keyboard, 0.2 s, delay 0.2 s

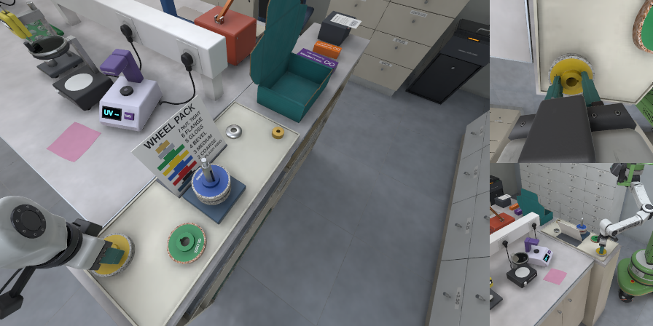R -301 478 47, 0 100 0, 97 0 -25, 38. Base. Head 8 60. Camera 521, 0 87 50, 100 0 0

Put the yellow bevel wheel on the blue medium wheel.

> r14 x9
